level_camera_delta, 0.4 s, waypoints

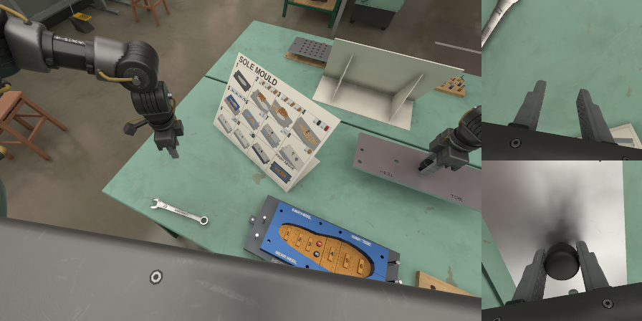R 588 598 343, 0 100 0, -41 0 -91, 35. L -208 565 389, 0 100 0, -14 0 99, 38. Base. Head 9 59. Camera 1513, 0 85 52, 100 0 0

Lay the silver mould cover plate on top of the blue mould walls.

R499494500500500500465 L499500500500500500500 B490500495 E500500
